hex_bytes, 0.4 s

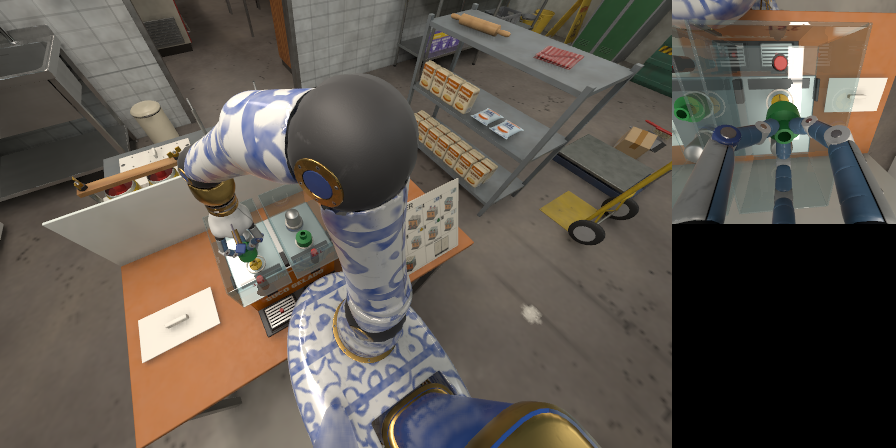R -234 533 281, -4 100 -8, -100 -4 1, 15, tips 0 -15 145, 13 7 146, -14 8 146. Base. Camera 879, 0 84 55, 100 0 0

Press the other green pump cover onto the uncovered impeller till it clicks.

7E67F09708377FF802FF3800800800800800800800800800800800800
